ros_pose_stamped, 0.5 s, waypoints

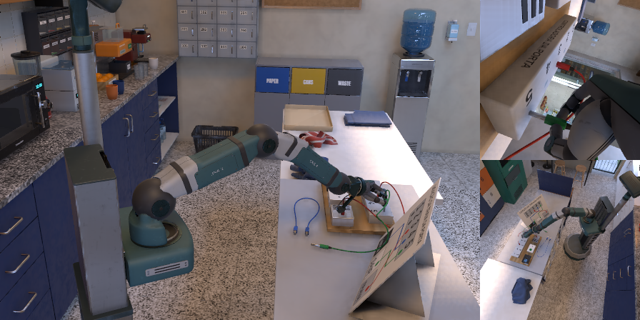R 892 27 95, 72 -52 -47, 61 79 7, 2, tips 18 34 107, 19 56 108, 6 45 62. Base. Camera -195 -1120 855, 38 84 -38, 91 -40 1
pose: {position: {x: 0.8917, y: 0.0273, z: 0.0953}, orientation: {x: 0.294, y: 0.804, z: -0.140, w: 0.497}}
gripper: {position: 0.0018}
thumb: {thumb_x: 0.0184, thumb_y: 0.0337, thumb_z: 0.1068}
index: {index_x: 0.0188, index_y: 0.0556, index_z: 0.1077}
middle: {middle_x: 0.0065, middle_y: 0.0454, middle_z: 0.0619}
base: {forward: 0.0000, left: 0.0000, turn_left: 0.000}

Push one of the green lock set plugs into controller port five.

pose: {position: {x: 0.8903, y: 0.0271, z: 0.0866}, orientation: {x: 0.294, y: 0.805, z: -0.140, w: 0.497}}
gripper: {position: 0.0000}
thumb: {thumb_x: 0.0191, thumb_y: 0.0432, thumb_z: 0.1023}
index: {index_x: 0.0200, index_y: 0.0462, index_z: 0.1024}
middle: {middle_x: 0.0065, middle_y: 0.0454, middle_z: 0.0618}
base: {forward: -0.0001, left: 0.0000, turn_left: 0.000}
